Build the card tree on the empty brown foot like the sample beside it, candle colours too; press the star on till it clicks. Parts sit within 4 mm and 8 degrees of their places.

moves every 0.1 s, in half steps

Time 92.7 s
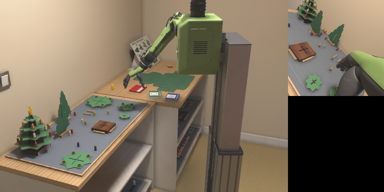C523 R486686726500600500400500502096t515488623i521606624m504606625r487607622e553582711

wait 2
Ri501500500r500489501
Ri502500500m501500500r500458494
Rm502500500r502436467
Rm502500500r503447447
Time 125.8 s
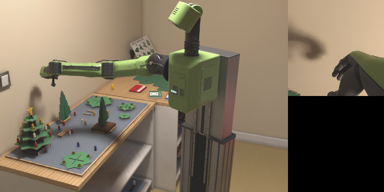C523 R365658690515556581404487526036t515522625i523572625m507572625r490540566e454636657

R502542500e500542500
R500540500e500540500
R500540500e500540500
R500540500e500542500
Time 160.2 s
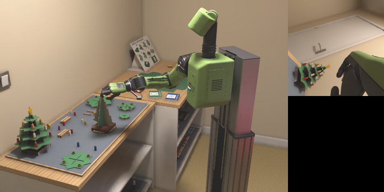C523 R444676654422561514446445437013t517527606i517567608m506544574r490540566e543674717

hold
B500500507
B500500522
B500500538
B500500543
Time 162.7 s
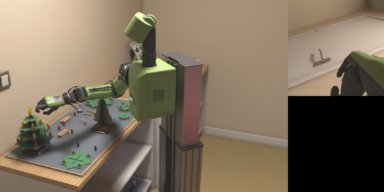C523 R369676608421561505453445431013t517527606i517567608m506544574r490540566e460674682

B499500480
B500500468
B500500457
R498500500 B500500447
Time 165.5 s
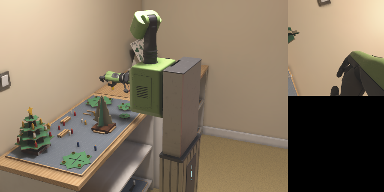C523 R440677717455561565417444495013t517527606i517567608m506544574r490540566e555675691

R497514568493520500500
R498520587490526501500
R498526598487532502500
R498530601485534503500
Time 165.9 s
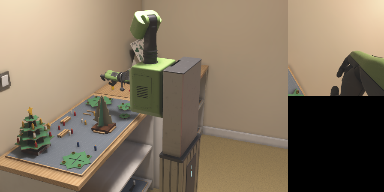C523 R441682735467566567419444515013t517527606i517567608m506544574r490540566e549679691

R500532598482534503500
R503536593482532503500
R502538587480532502500
R501540582480532502500
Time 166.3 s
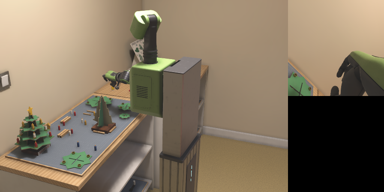C523 R442690753481575563426446541013t517527606i517567608m506544574r490540566e539684690

R500542574477530503500
R501546566476528502500
R499550557475528504500
R496552546473526503500
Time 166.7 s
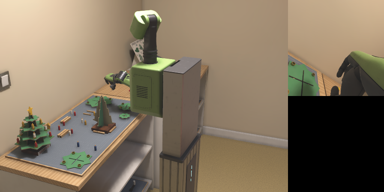C523 R442700765490584554436453561013t517527606i517567608m506544574r490540566e526686690

R492554537471526502500
R486556527471524502500
R482556519469522501500
R477558507469520501500
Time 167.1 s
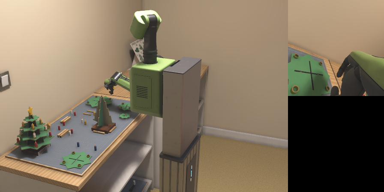C523 R438713770498594533451470582013t517527606i517567608m506544574r490540566e512686689

R472556497468518500500
R467554485469516498500
R462546478470514499500
R467540473473510498500
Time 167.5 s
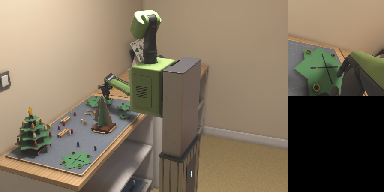C523 R431725766501599512460490591013t517527606i517567608m506544574r490540566e498682688

R470530476478508498500
R479518481487506499500
R487510487491502499500
hold
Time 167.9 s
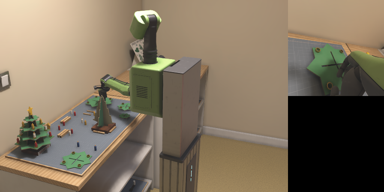C523 R428728762502600502463499593013t517527606i517567608m506544574r490540566e490679688

R497500498
hold
hold
R500508500
R500518500499502502500
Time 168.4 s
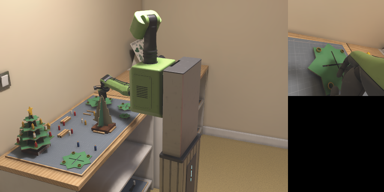C523 R427730762502600502463499593013t517527606i517567608m506544574r490540566e490679688

R500528500
R500532500498502503500
R500528500
R500520500
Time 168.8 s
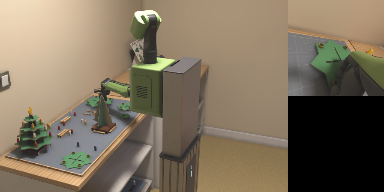C523 R427735762500600501464499593013t517527606i517567608m506544574r490540566e489679687

hold
hold
hold
Rt501505500i501495500
hold
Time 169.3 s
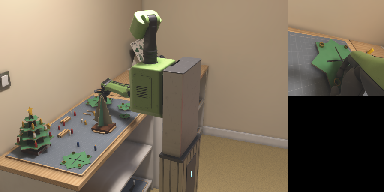C523 R427736762500600501464499593013t517527606i517567608m506544574r490540566e489679687

Rt500504500
Rt500502500i500495500
Ri500495500
Rt500501500i499500500
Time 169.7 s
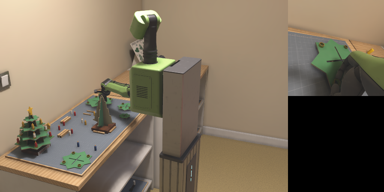C523 R427736762500600501464499593005t518532607i518561608m506544574r490540566e489679687

Rt501507496i502492495m500500499r500500498
Rt502517490i504484489m500500497r500500497
Rt503524484i505477483
Rm500500497r500500497
Rt503525484i506475483m500500497r500500497
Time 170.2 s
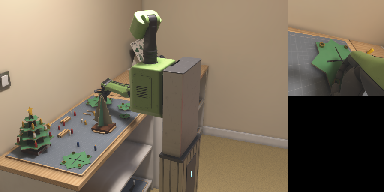C523 R427736762500600501464499593004t518533606i518561607m506544571r490540564e489679687

Rm500500497
R500502500m500500497r500500497
Rt503525482i506475481m500500497
Rm500500497r500501497
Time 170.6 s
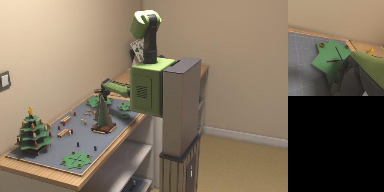C523 R427736762500600501464499593004t518533607i518560608m506544567r490540560e489678687

R500496500
R500488500500502500500m500500497r500501498
R500476500
R498462499500502500500m500501498r500501498
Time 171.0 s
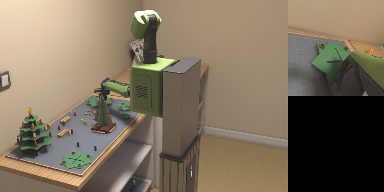C523 R427735762500600500465500594004t518533607i518560609m506544564r490542557e489679687

R498460499500502500500
R498468499500502500500
R500482500
hold
